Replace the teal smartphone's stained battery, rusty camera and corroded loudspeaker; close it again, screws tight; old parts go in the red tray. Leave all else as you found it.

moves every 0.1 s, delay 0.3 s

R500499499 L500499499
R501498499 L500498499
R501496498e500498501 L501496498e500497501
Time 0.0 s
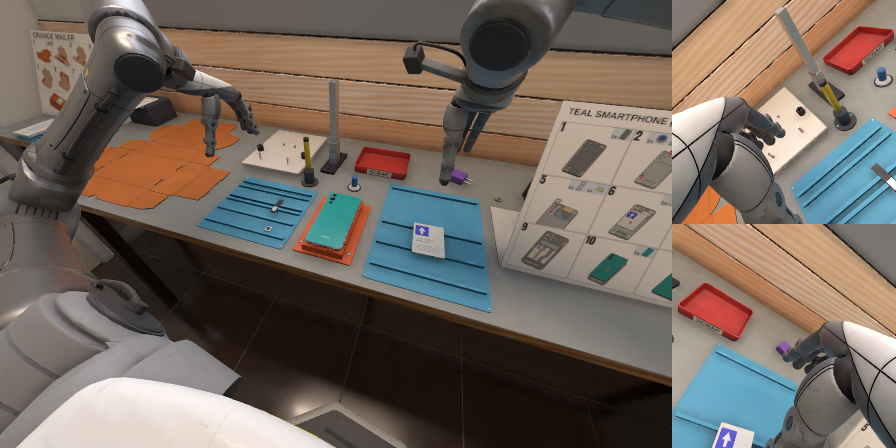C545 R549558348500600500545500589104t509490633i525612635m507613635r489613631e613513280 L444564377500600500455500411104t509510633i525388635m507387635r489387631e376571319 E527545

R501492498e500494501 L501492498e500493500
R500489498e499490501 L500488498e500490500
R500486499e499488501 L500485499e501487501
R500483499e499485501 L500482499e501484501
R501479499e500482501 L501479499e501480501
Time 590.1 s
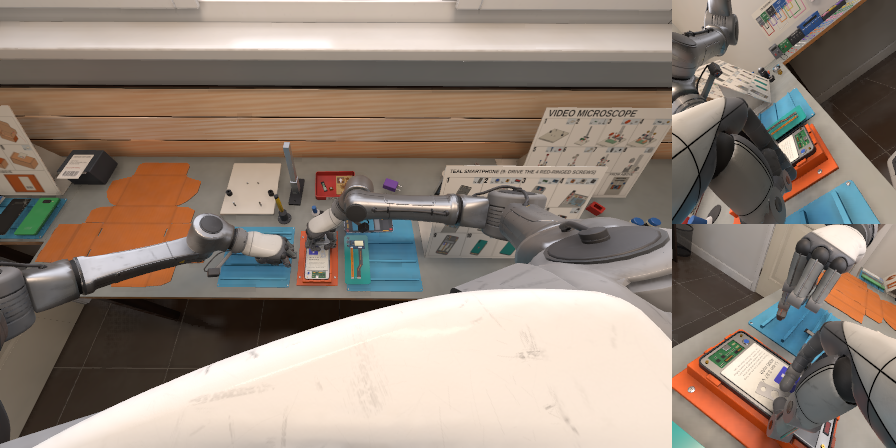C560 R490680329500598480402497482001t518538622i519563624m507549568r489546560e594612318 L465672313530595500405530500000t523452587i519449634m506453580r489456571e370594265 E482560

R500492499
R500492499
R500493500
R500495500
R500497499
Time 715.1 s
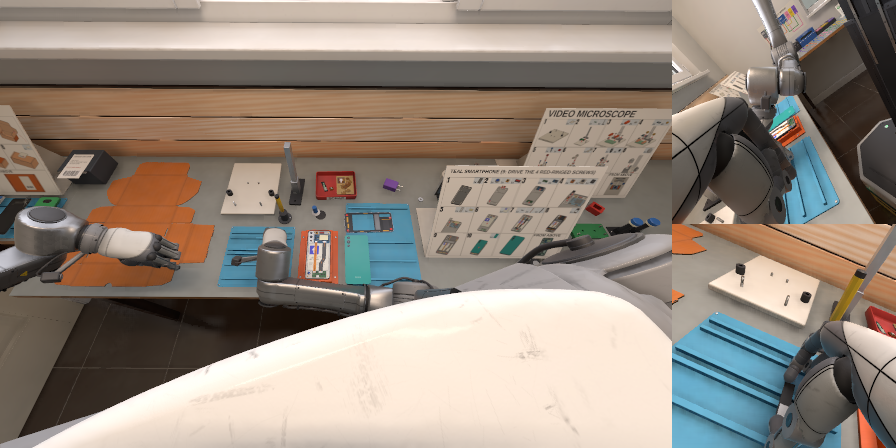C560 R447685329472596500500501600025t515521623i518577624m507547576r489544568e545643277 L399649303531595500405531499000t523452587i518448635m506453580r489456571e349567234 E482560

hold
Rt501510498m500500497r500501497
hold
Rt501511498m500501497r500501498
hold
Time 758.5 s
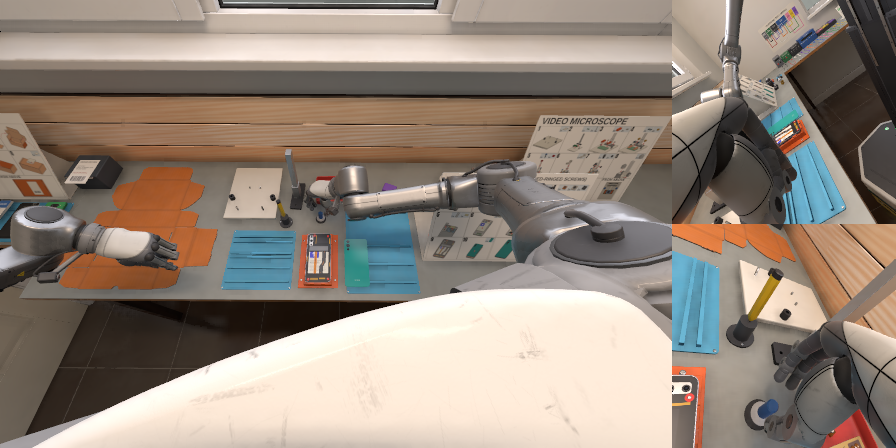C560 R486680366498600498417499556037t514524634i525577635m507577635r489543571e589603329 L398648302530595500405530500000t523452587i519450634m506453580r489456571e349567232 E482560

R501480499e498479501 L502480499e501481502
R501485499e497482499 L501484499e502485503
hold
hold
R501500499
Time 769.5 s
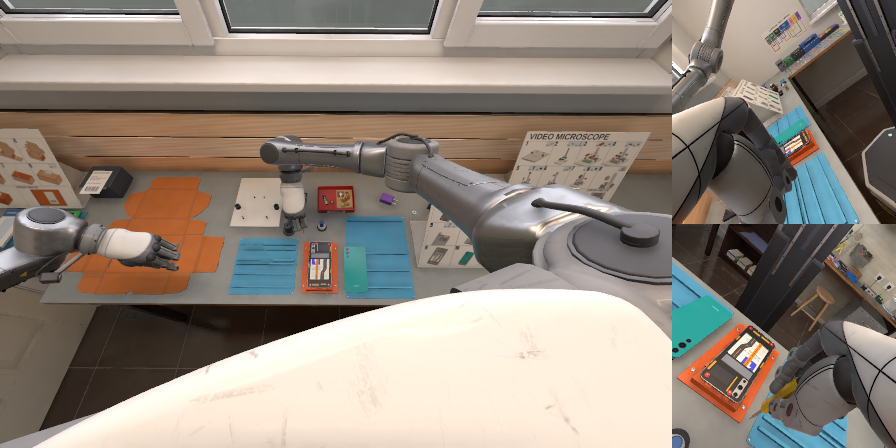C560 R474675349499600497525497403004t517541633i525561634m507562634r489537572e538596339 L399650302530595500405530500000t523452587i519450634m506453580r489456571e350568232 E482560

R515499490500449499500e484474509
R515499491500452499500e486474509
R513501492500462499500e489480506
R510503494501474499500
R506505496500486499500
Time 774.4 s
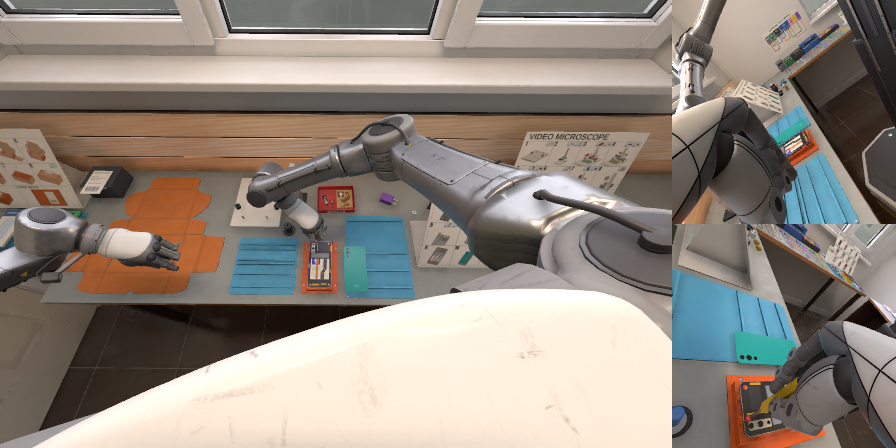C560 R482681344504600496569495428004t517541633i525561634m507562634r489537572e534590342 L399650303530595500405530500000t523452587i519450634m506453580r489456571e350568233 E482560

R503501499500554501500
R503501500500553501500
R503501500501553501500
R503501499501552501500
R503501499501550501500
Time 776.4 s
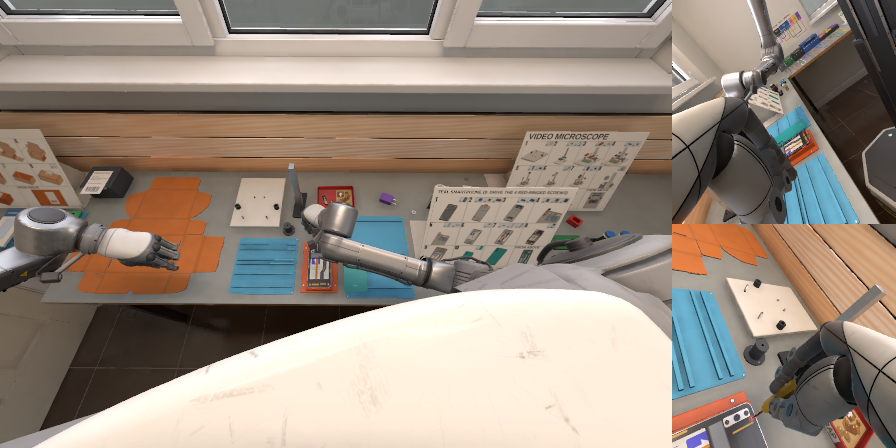C560 R482681345498600500449499586004t517541633i525561634m507562634r489537572e572641281 L398650303530595500405530500000t523452587i519450634m506453580r489456571e349568234 E482560

hold
R502501498500500499500
hold
R501502499
R501499500500500500500
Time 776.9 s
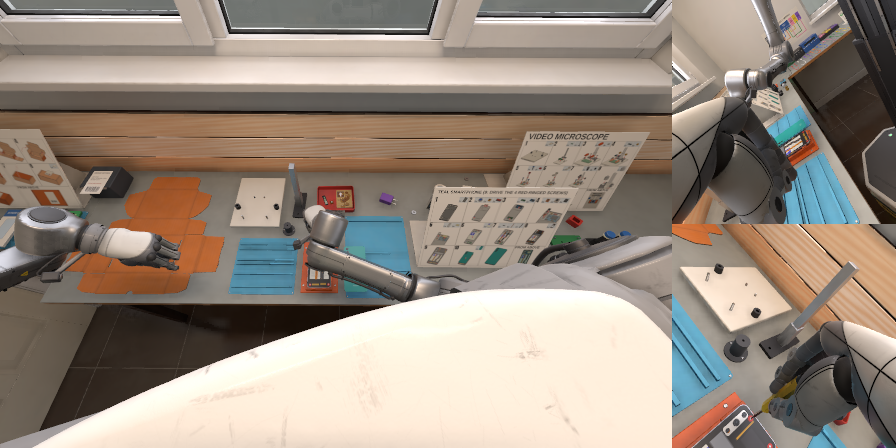C560 R482681345499600501463499593004t517541633i525561634m507562634r489536573e569642278 L398650303530595500405530500000t523452587i519450634m506453580r489456571e349568233 E482560

R501498499
R501496499500496500500
R501493499500488500500
R501493499500476500500
R501495499500462501500
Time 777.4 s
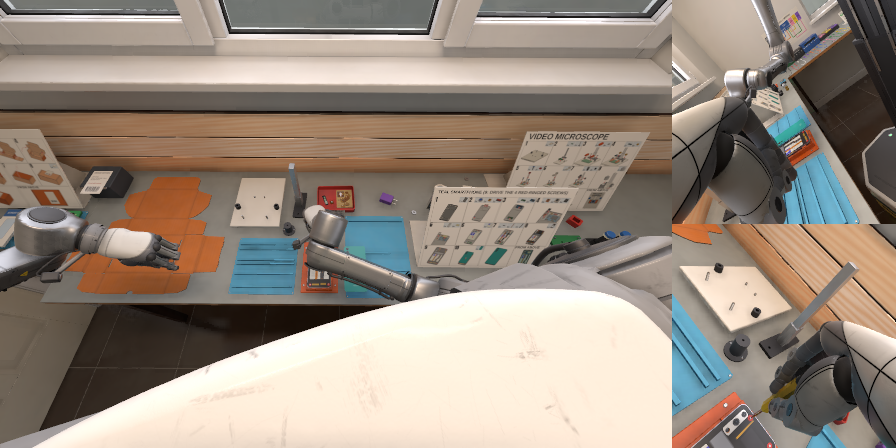C560 R482681345499600501462499593004t517541633i525561634m507562634r489536573e569642278 L398650303530595500405530500000t523452587i519450634m506453580r489456571e349568233 E482560

R502497500500452501500e546464560
R502498500500446501500
R502498499499444501500
R502498499498445501500
R503498500498445501500e493430577
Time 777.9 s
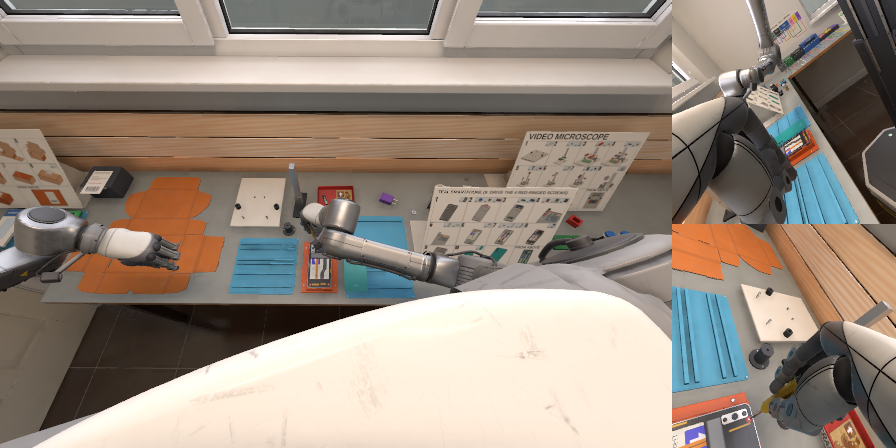C560 R482679345500600502416499555004t517541633i525561634m507562634r489536573e587628302 L398650303530595500405530500000t523452587i519450634m506453580r489456571e349568233 E482560

R503498501498445501500
R502497501498446501500e461453550
R501496501498445500500
R500496498498444500500
R499496498498444500500
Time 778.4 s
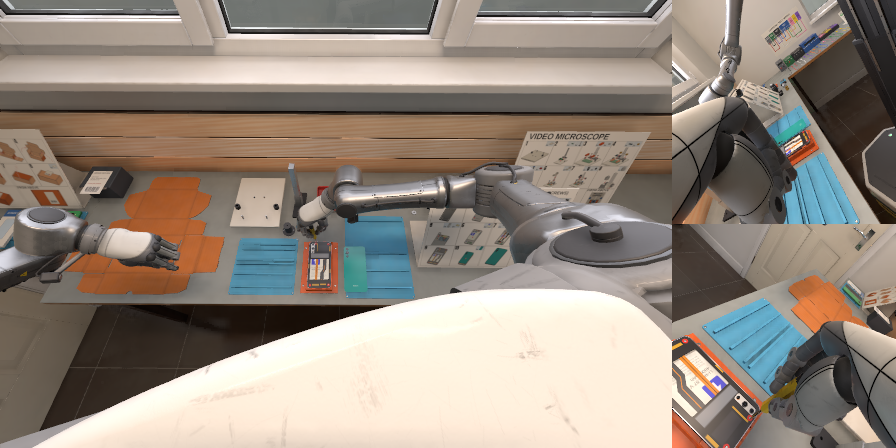C560 R482680344499600501405500468004t517541633i525561634m507562634r489536573e586602331 L398650303530595500405530500000t523452587i519450634m506453580r489456571e349568233 E482560

R500497498498444500500
R500498499499444499500
R500498499500444499500e440492504
R500498498500445499500
R501498499501445498500
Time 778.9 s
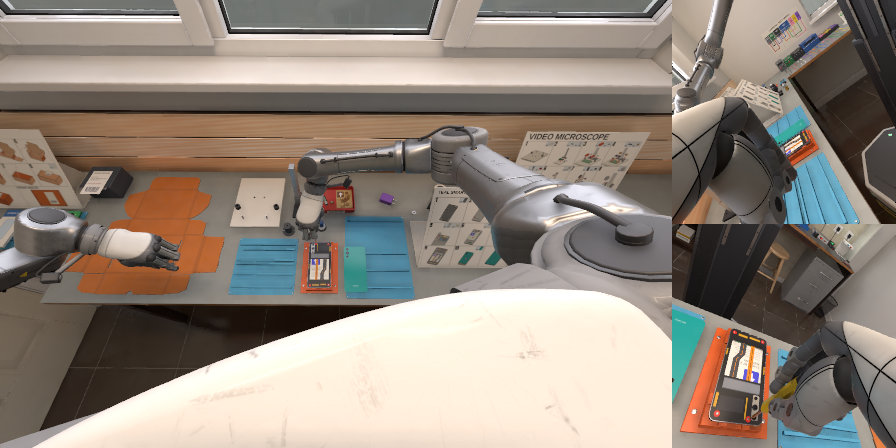C560 R483679344498600499474498403004t517541633i525561634m507562634r489536573e561594342 L398650302530595500405530500000t523452587i519450634m506453580r489456571e349568233 E482560

R501498499501444498500e458491497
R501498499501445499500
R501499499501448499500
R501499498501456499500
R501499499501468499500e487492500
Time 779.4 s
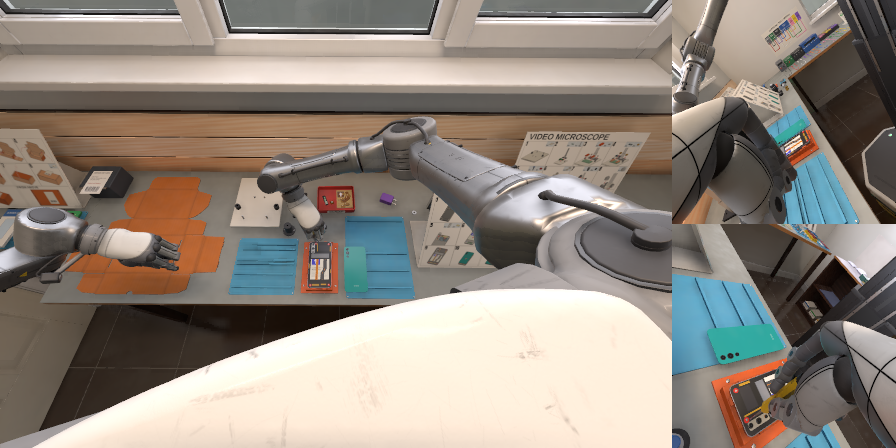C560 R483679344501600498574498433004t517541633i525561634m507562634r489536573e535589343 L399650302530595500405530500000t523452587i519450634m506453580r489456571e350568233 E482560

R501499499500481500500
hold
hold
R502499499501500499500
hold
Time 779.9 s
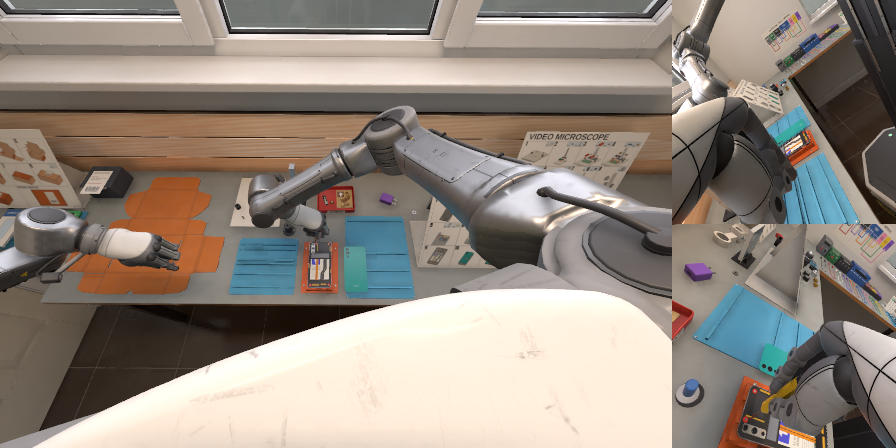C560 R483679344502600499599498486004t517541633i525561634m507562634r489536573e531586344 L399650303530595500405530500000t523452587i519450634m506453580r489456571e350568233 E482560

hold
R500499500499500499500e491498499
R499500502499500497500e485495498
R499501502e485495498
R500502500e489497498
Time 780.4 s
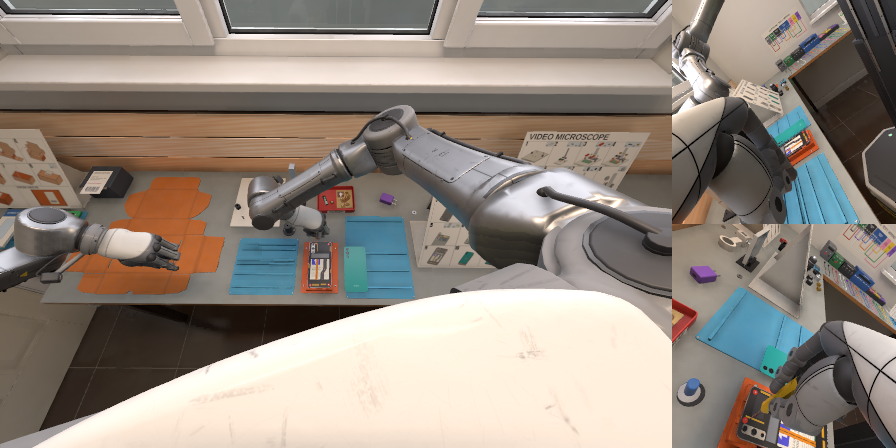C560 R483679343503600500599497486004t517541633i525561634m507562634r489536573e529585343 L399650302530595500405530500000t523452587i519450634m506453580r489456571e350568233 E482560

R501502499e494499498
R502502499
hold
R501500500
hold
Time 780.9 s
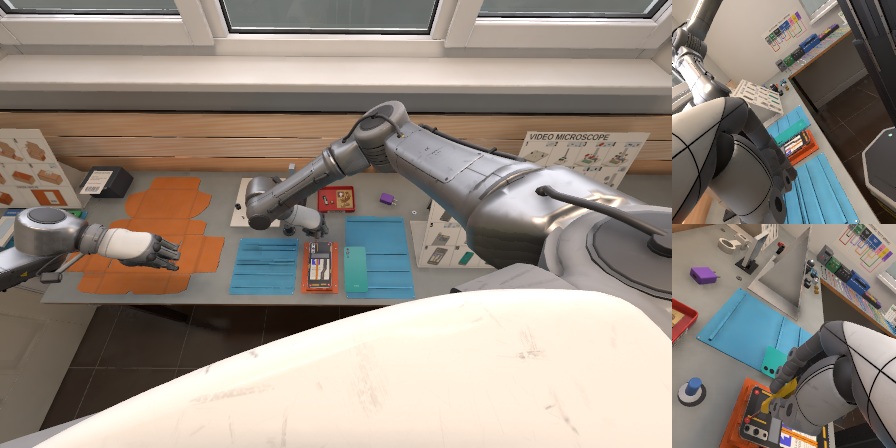C560 R483680344505600499599495486004t517541633i525561634m507562634r489536573e526584343 L399650302530595500405530500000t523452587i519450634m506453580r489456571e350568233 E482560

hold
hold
hold
R502500499
R501502499
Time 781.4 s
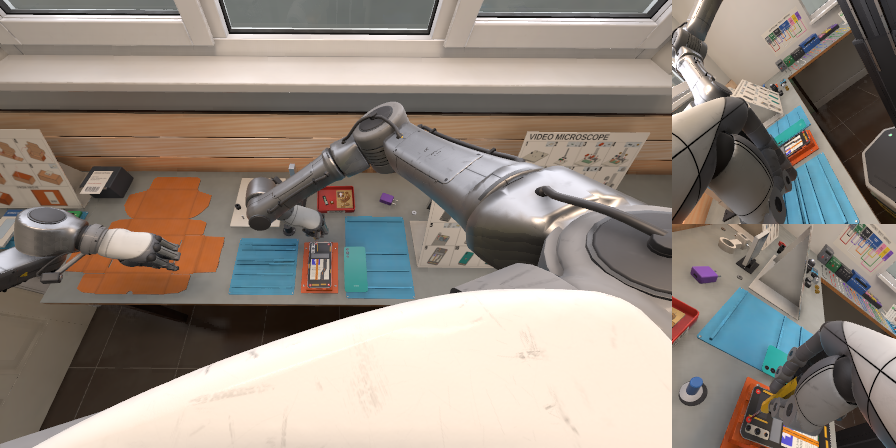C560 R483681344505600499599495486004t517541633i525561634m507562634r489536573e525584343 L399650302530595500405530500000t523452587i519450634m506453580r489456571e350568233 E482560

R501502499
hold
R502499499500502500500
R502500499500511500500
R501500500500522500500
R501500500500536500500
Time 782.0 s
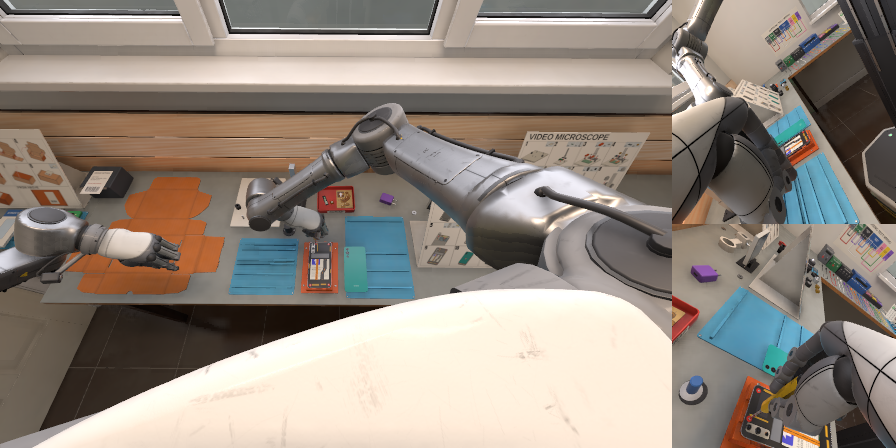C560 R483681344505600499599495485004t517541633i525561634m507562634r489536573e525584342 L399650303530595500405530500000t523452587i519450634m506453580r489456571e350568233 E482560

R502501500500547500500
R502501500500552500500
R503500500500554501500
R503501499500554501500
R503501499500554501500
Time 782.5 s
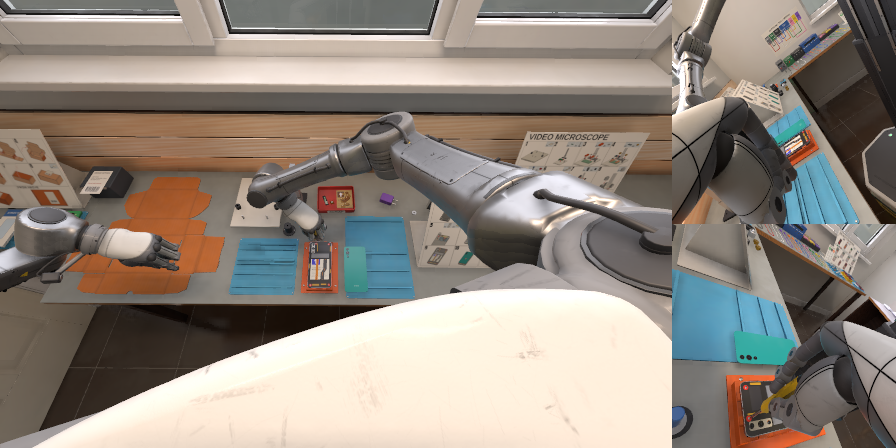C560 R482681344504600496568494427004t517541633i525561634m507562634r489536573e532589342 L399650303530595500405530500000t523452587i519450634m506453580r489456571e350568233 E482560

R502501500500553501500
R502501500500553501500
R503501499500554501500
R503501499501554501500
R503501499501550501500
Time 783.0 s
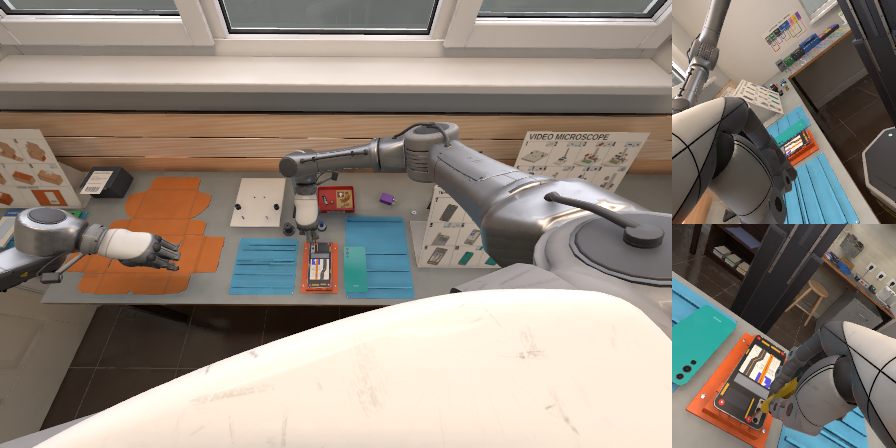C560 R482681344500600496479496402004t517541633i525561634m507562634r489536573e556594343 L398650302530595500405530500000t523452587i519450634m506453580r489456571e349568233 E482560

R503501499501546501500
R502501498501540501500
R501501498501534501500
R501501498501531501500
R502502498501532501500
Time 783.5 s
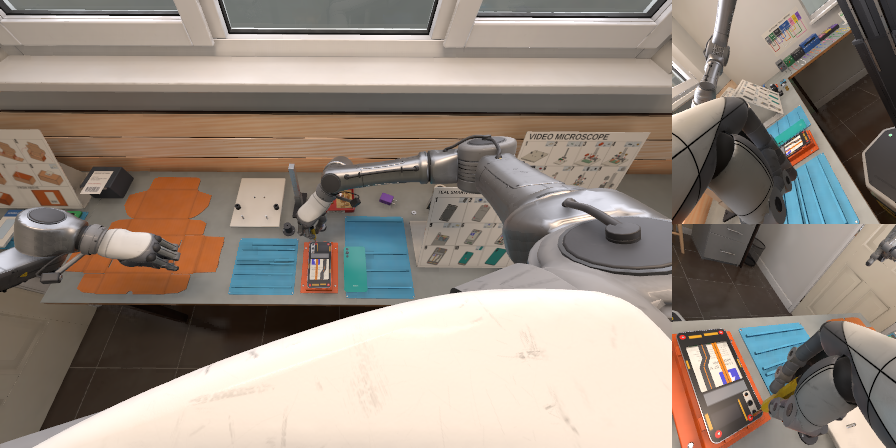C560 R482681345498600498412497453004t517541633i525561634m507562634r489536573e581597337 L398650303530595500405530500000t523452587i519450634m506453580r489456571e349568233 E482560

R501502497501536500500
R501501497501542500500
R501501498501547500500
R501502498501552499500
R501502499501554498500
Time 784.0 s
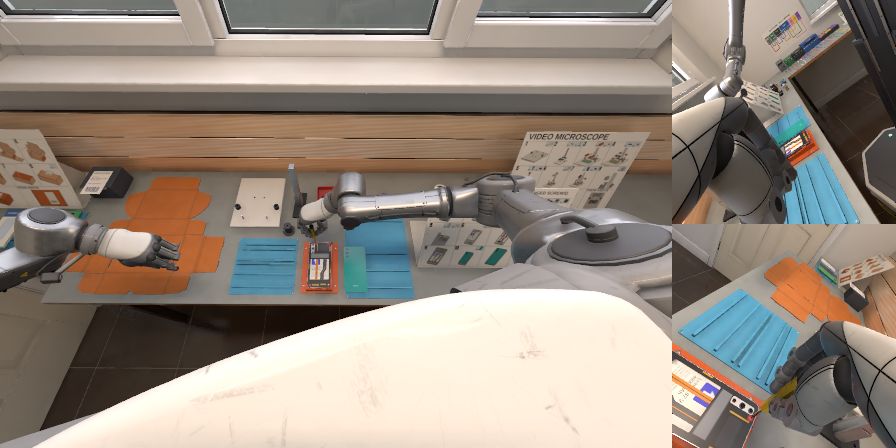C560 R482681344498600499401498514004t517541633i525561634m507562634r489536573e591614318 L398650303530595500405530500000t523452587i519450634m506453580r489456571e349568233 E482560

R501502499501552498500
R501502498502543499500
R501501498502532499500
R501501499501518499500
hold
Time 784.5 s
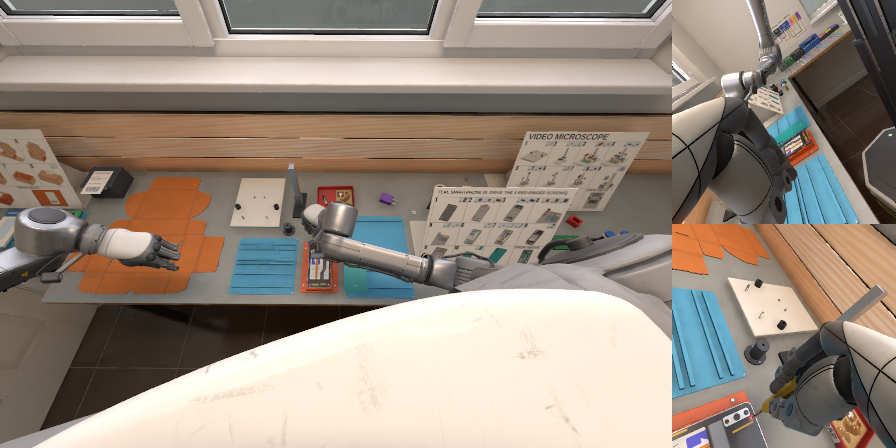C560 R482681345498600500448499586004t517541633i525561634m507562634r489536573e576639285 L398650303530595500405530500000t523452587i519450634m506453580r489456571e349568234 E482560

hold
hold
R501498499
R501497498500499499500
R501495498500492500500
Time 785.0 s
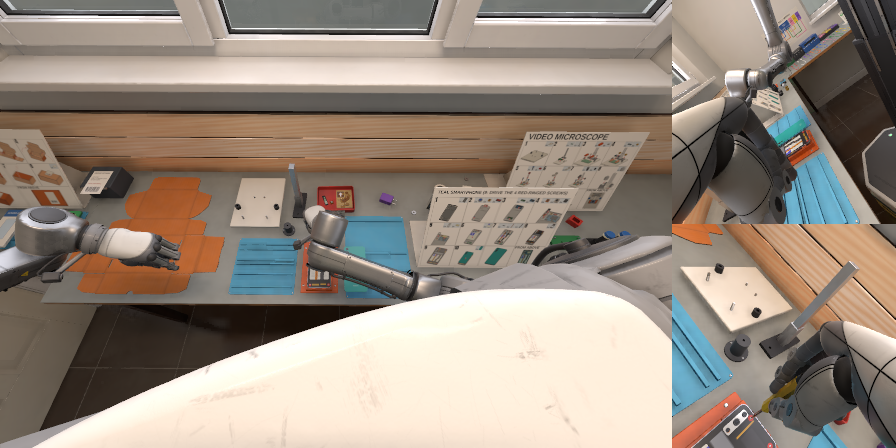C560 R482681345499600501463499593004t517541633i525561634m507562634r489536573e570642279 L398650303530595500405530500000t523452587i519450634m506453580r489456571e349568233 E482560

R501493499500483500500
R502493500501469500500
R502496500500456501500e543469553
R502497500500448501500e544455568
R502498500499445501500
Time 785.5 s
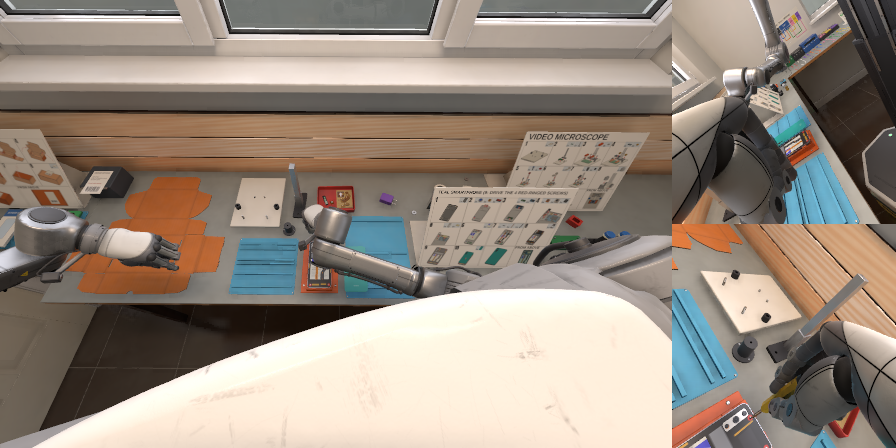C560 R482680344500600501441499581004t517541633i525561634m507562634r489536573e577639286 L398650303530595500405530500000t523452587i519450634m506453580r489456571e350568233 E482560

R501498499499444502500
R502498500498445502500
R503497501498445501500e481428574
R503497502499446500500
R501496500498445501500
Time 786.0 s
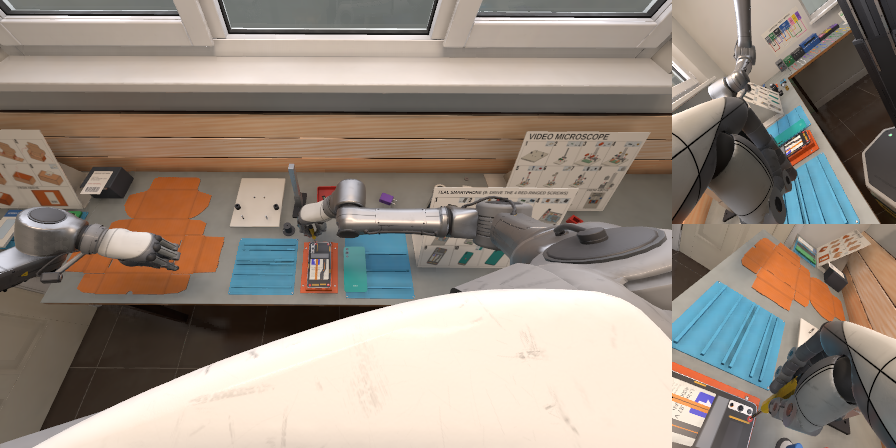C560 R482680343499600501400499497004t517541633i525561634m507562634r489536573e590610323 L398650303530595500405530500000t523452587i519450634m506453580r489456571e349568233 E482560

R500495499498444501500
R500495498498444500500
R500497498498444499500
R500497498499444499500
R500498499499444499500
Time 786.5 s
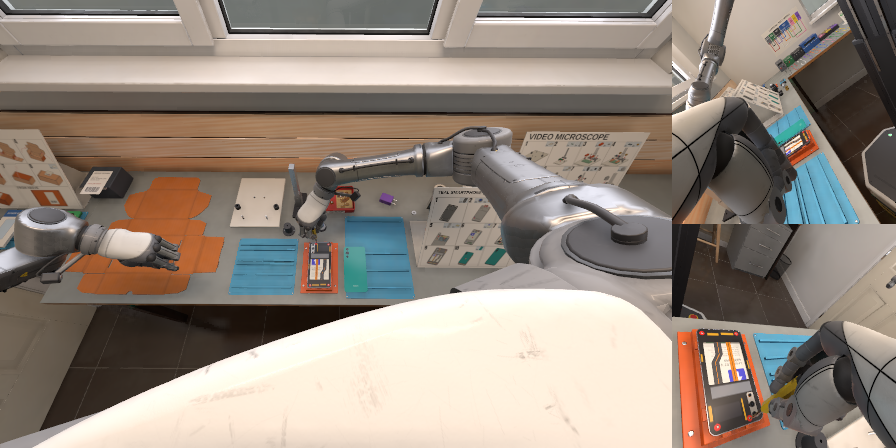C560 R483680344498600499447499415004t517541633i525561634m507562634r489536573e569592342 L398650302530595500405530500000t523452587i519450634m506453580r489456571e349568233 E482560

R500498499500444499500e440492502
R500498499500444499500
R501498499501444499500
R501499498501445499500
R501498498501447499500e470491498
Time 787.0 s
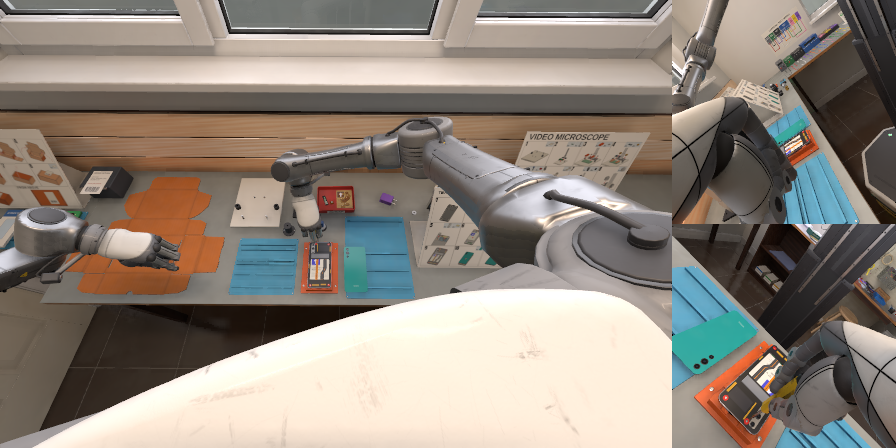C560 R483679343500600498534498406004t517541633i525561634m507562634r489536573e547590344 L399650302530595500405530500000t523452587i519450634m506453580r489456571e350568232 E482560

R501498499501450499500
R501498500501461499500
R501499499501475499500
R502499499501488499500
hold
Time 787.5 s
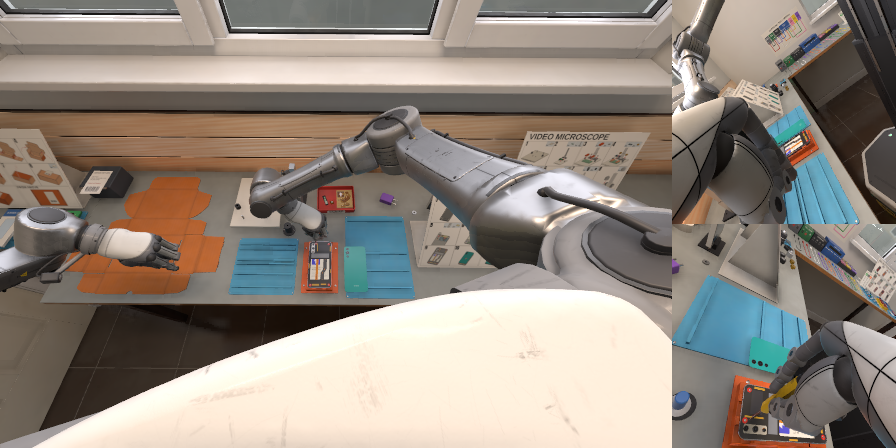C560 R483679343502600499597498476004t517541633i525561634m507562634r489536573e531585344 L399650302530595500405530500000t523452587i519450634m506453580r489456571e350568233 E482560

R501499499500499500500
hold
hold
R499499501500500499500
R498499502500500497500
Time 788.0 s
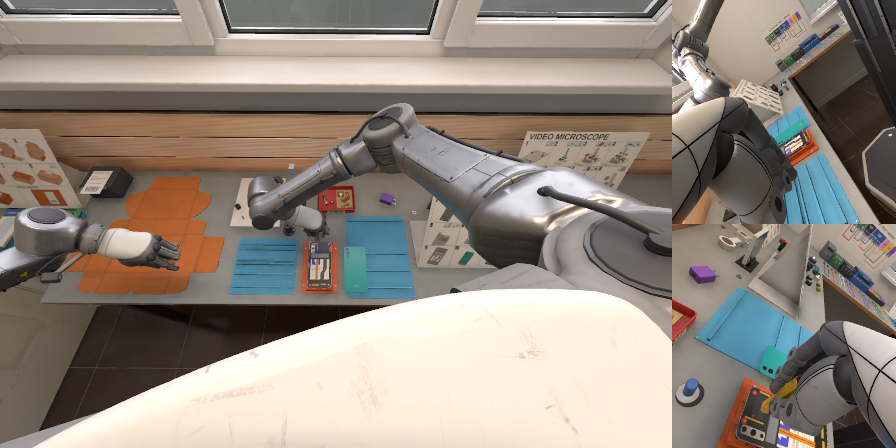C560 R483679343503600500599497486004t517541633i525561634m507562634r489536573e530585344 L399650303530595500405530500000t523452587i519450634m506453580r489456571e350568233 E482560

R498501502
R500502500
R502503500
R502503499
hold
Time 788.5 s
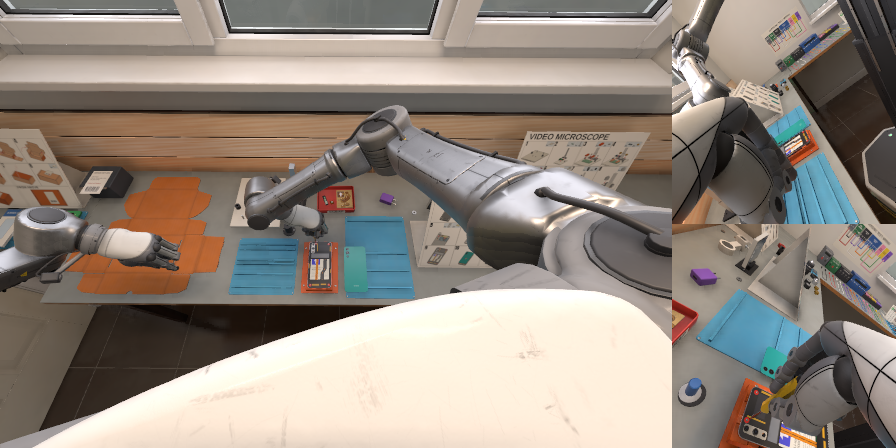C560 R482680344506600499599494486004t517541633i525561634m507562634r489536573e527586342 L399650302530595500405530500000t523452587i519450634m506453580r489456571e350568233 E482560

hold
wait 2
R501500500
R502501500
R502503499
R501503499
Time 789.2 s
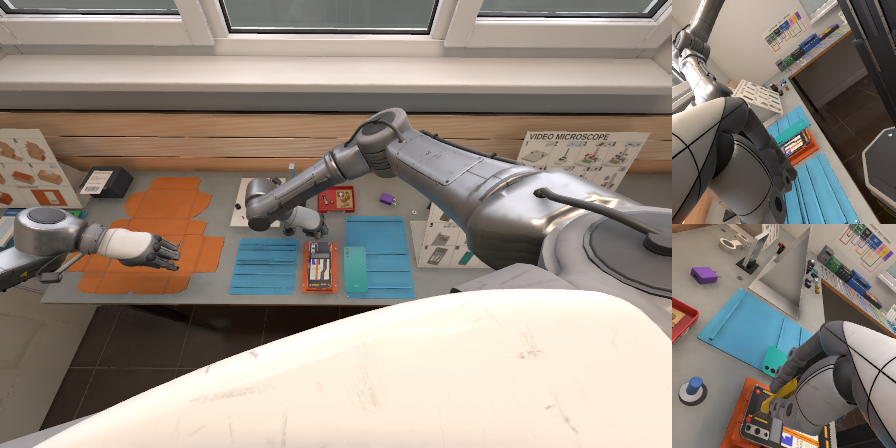C560 R482681344506600500599494486004t517541633i525561634m507562634r489536573e527586342 L399650302530595500405530500000t523452587i519450634m506453580r489456571e350568233 E482560

hold
R501502499500506500500
R502501499500516500500
R502501500500529501500
R502501500500541501500
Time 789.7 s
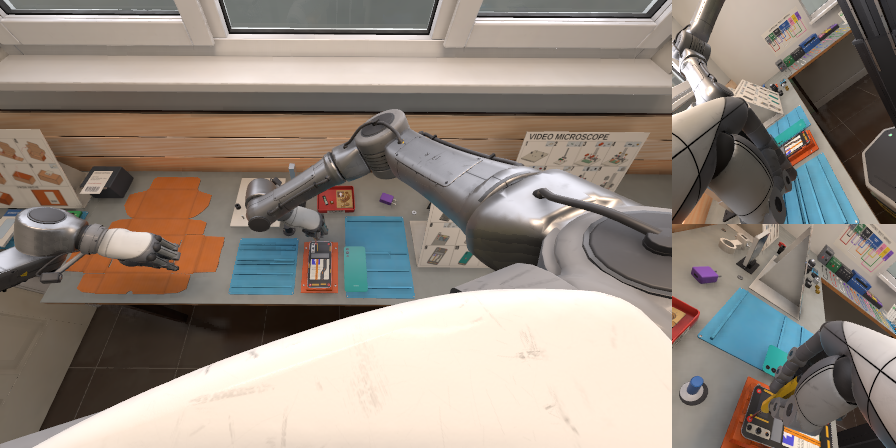C560 R482681345506600500599494486004t517541633i525561634m507562634r489536573e526587342 L399650303530595500405530500000t523452587i519450634m506453580r489456571e350568233 E482560

R502501500500549500500
R502501500500553500500
R502501500500553501500
R503501500499553501500
R503501499499553501500
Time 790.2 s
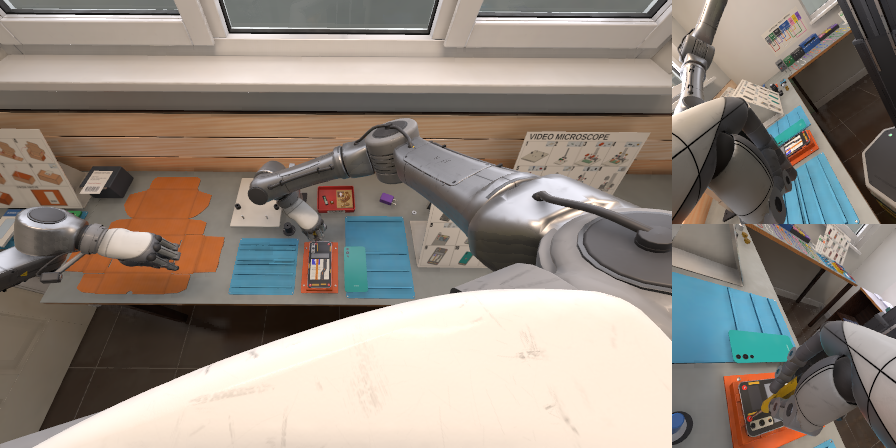C560 R482681344504600497563495422004t517541633i525561634m507562634r489536573e534591341 L399650303530595500405530500000t523452587i519450634m506453580r489456571e350568233 E482560

R503501499500553501500
R503501499501553501500
R503501499501553501500
R503501500501552501500
R503501500501550501500
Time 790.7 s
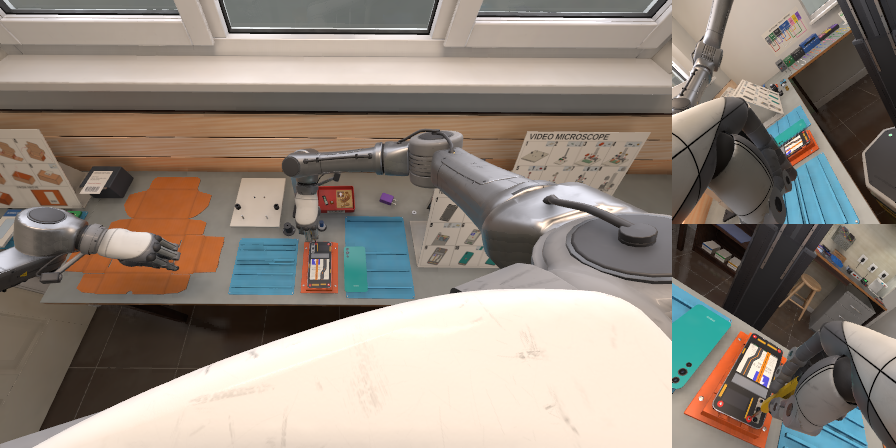C560 R482681344500600496473496404004t517541633i525561634m507562634r489536573e558597341 L399650302530595500405530500000t523452587i519450634m506453580r489456571e349568233 E482560

R502501499500546501500
R502501498500541501500
R502501498501537501500
R502502498501534501500
R501502498501536500500
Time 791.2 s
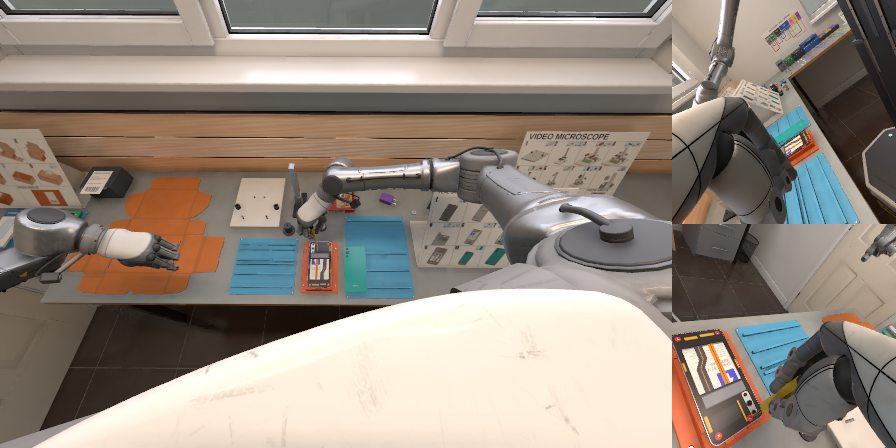C560 R482681345498600498410497457004t517541633i525561634m507562634r489536573e582602333 L398650303530595500405530500000t523452587i519450634m506453580r489456571e349568233 E482560

R501502498501540500500
R501502498501545500500
R501501499501549499500
R501502499501552499500
R501502499501553499500
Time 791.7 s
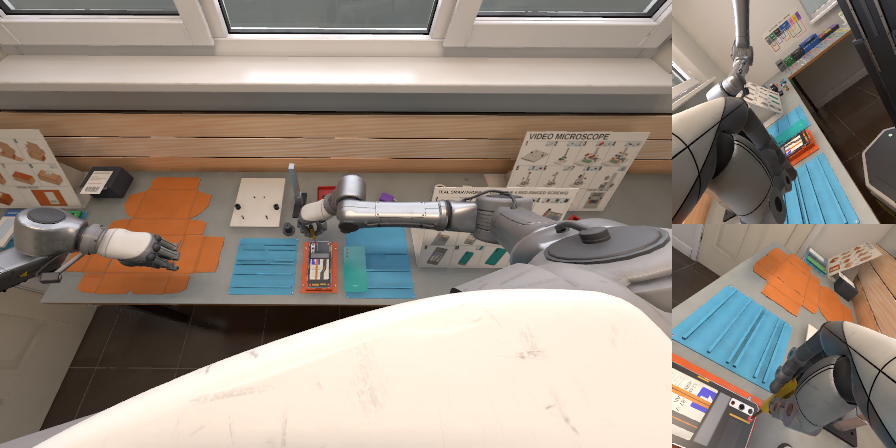C560 R482681344498600499403498524004t517541633i525561634m507562634r489536573e590621311 L398650303530595500405530500000t523452587i519450634m506453580r489456571e349568233 E482560

R502502499501548499500
R502502498501538498500
R502502499501524498500
R502502499501511499500
hold
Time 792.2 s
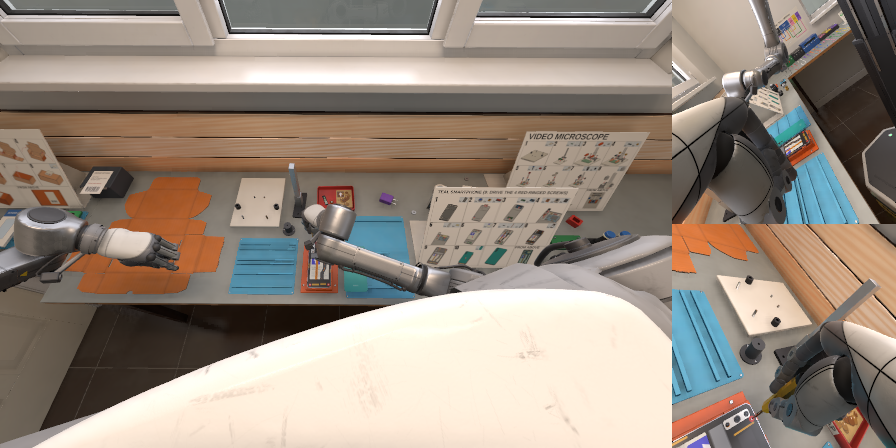C560 R482681345498600500449499586004t517541633i525561634m507562634r489536573e575640283 L398650303530595500405530500000t523452587i519450634m506453580r489456571e349568233 E482560

hold
hold
R501498499
R501497499500499500500
R501495499500493500500
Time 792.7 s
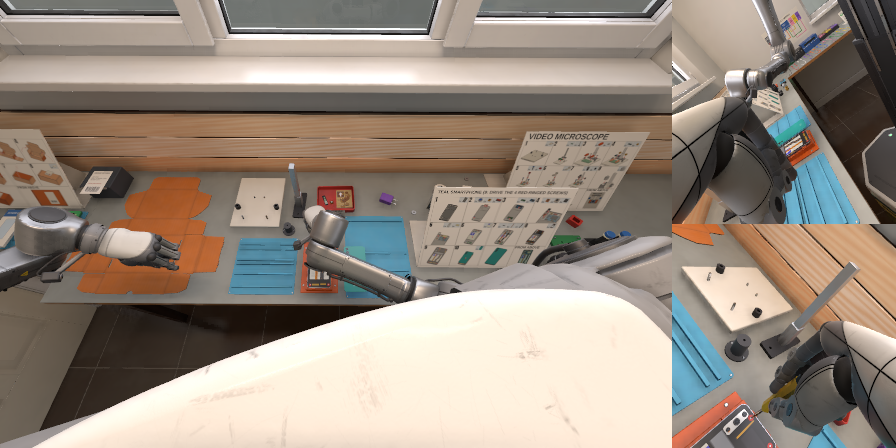C560 R482681345499600501462499592004t517541633i525561634m507562634r489536573e568643276 L398650303530595500405530500000t523452587i519450634m506453580r489456571e349568233 E482560

R502494499500483500500
R502494500500469500500
R502496500500457500500
R502497500499449501500e546458569
R502499500498445501500
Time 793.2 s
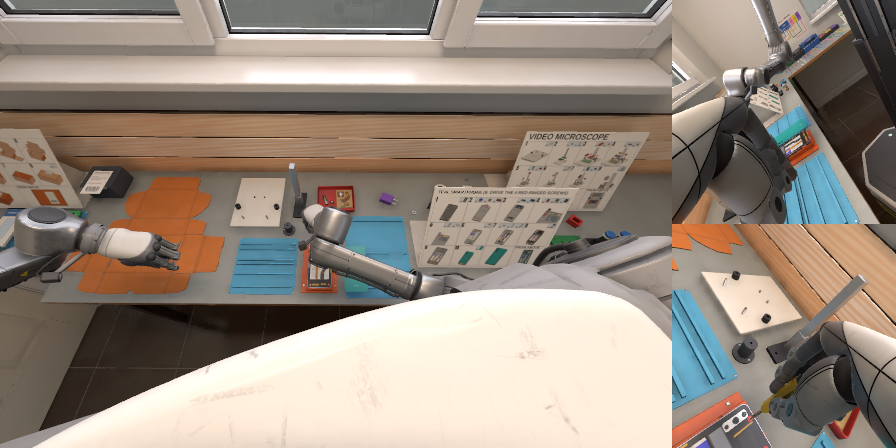C560 R482680344500600501441499581004t517541633i525561634m507562634r489536573e575640283 L398650303530595500405530500000t523452587i519450634m506453580r489456571e350568233 E482560

R502499500498444501500
R502498500498445502500
R503497501498446502500e486436570
R503497501498446501500
R501496500498445500500e456466542
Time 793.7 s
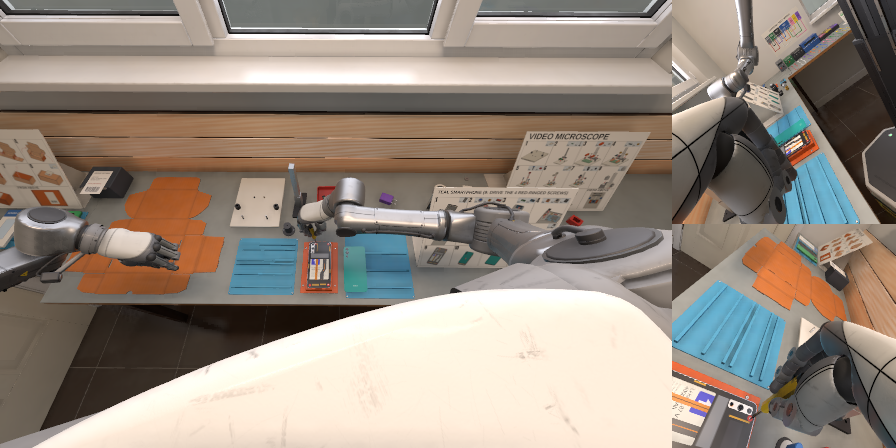C560 R482680343500600501400500497004t517541633i525561634m507562634r489536573e589613320 L398650303530595500405530500000t523452587i519450634m506453580r489456571e349568233 E482560

R500496499498445500500
R500496498498444500500
R500497499498444500500
R500498499499444499500
R500498498499445498500
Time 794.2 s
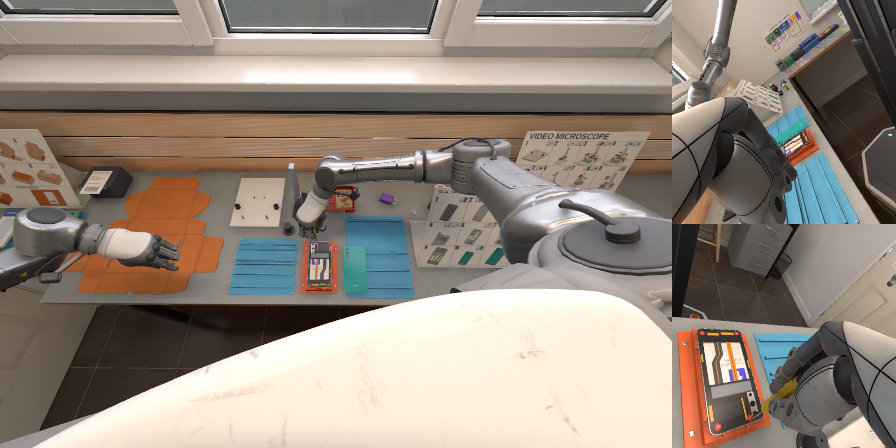C560 R483679344499600500447499415004t517541633i525561634m507562634r489536573e570596340 L398649302530595500405530500000t523452587i519450634m506453580r489456571e349568232 E482560

R501498498500445498500e443490503
R501498499500444499500
R501498499500444499500
R501499499501445499500e463490498
R501499499501447499500
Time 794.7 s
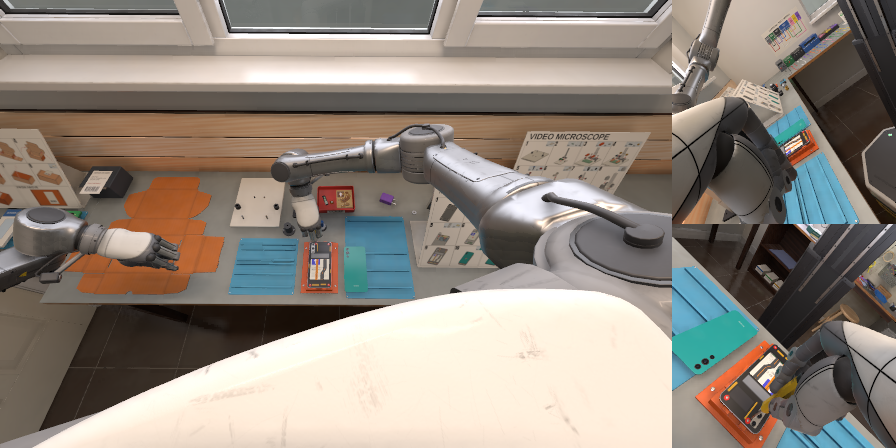C560 R483679344500600499533499406004t517541633i525561634m507562634r489536573e548593343 L399650302530595500405530500000t523452587i519450634m506453580r489456571e350568232 E482560

R501499499501451499500
R501499498501462499500
R501498498501475499500e488489502
R502499499501487499500
R501499500
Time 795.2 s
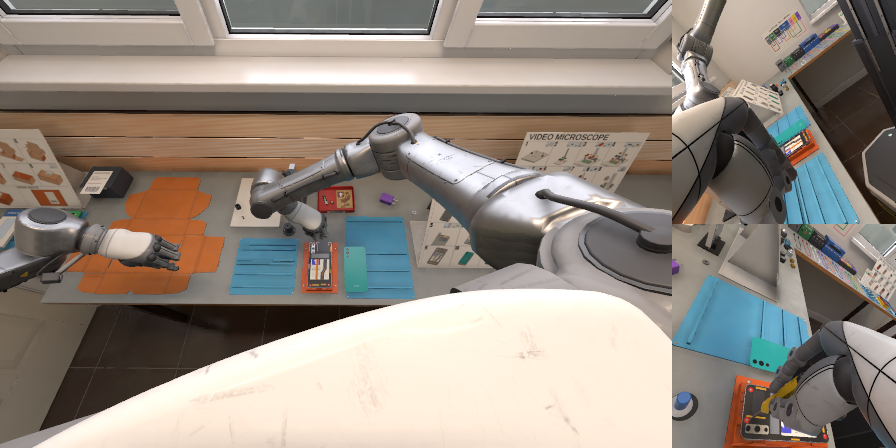C560 R483679344501600500597499475004t517541633i525561634m507562634r489536573e532588343 L399650302530595500405530500000t523452587i519450634m506453580r489456571e350568233 E482560

hold
hold
R500499501499500498500
R498499502498500497500
R498500501498500497500
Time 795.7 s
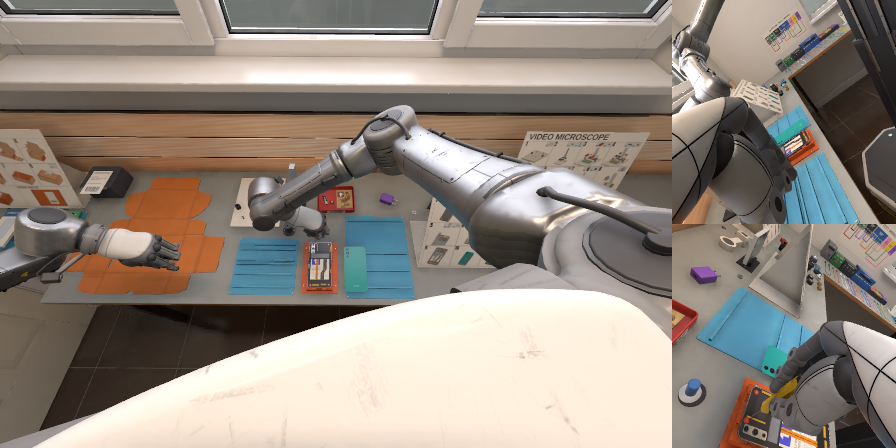C560 R483679344502600501599498486004t517541633i525561634m507562634r489536573e530586343 L399650302530595500405530500000t523452587i519450634m506453580r489456571e350568233 E482560

R500502499
R502503499
R502502499
R502501499
hold
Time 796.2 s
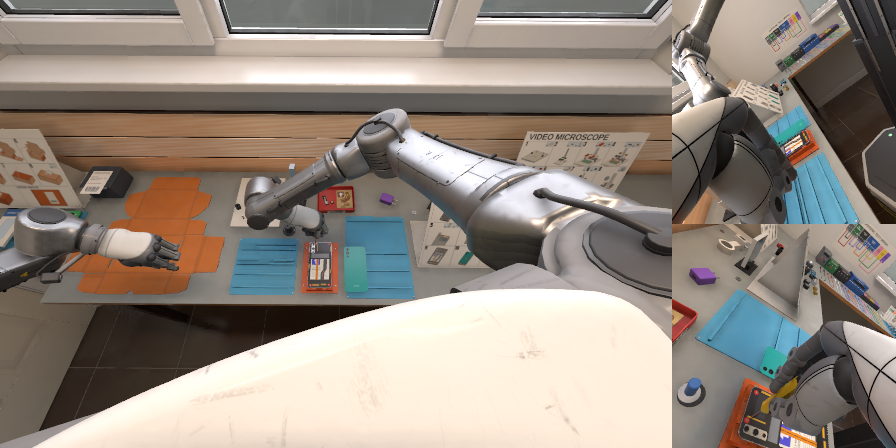C560 R483680344506600499599494486004t517541633i525561634m507562634r489536573e527587342 L399650302530595500405530500000t523452587i519450634m506453580r489456571e350568233 E482560

hold
hold
R501499500
R500499501
hold
R501499499
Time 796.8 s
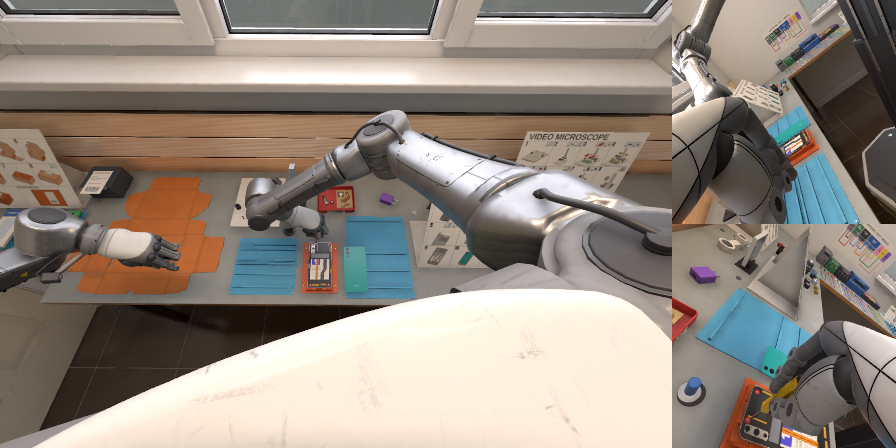C560 R483681344506600499599494486004t517541633i525561634m507562634r489536573e527587342 L399650302530595500405530500000t523452587i519450634m506453580r489456571e350568233 E482560

hold
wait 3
R502500500
R502501500
R502503499
R501503499
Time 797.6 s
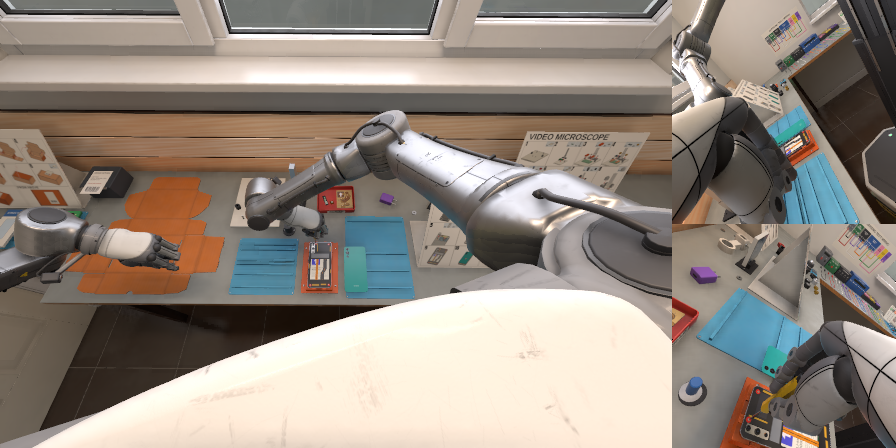C560 R482681344506600499599494486004t517541633i525561634m507562634r489536573e527587342 L399650302530595500405530500000t523452587i519450634m506453580r489456571e350568233 E482560

R501503499
R501502499500506501500
R502501499500516501500
R502501500500529500500
R502501500500542500500
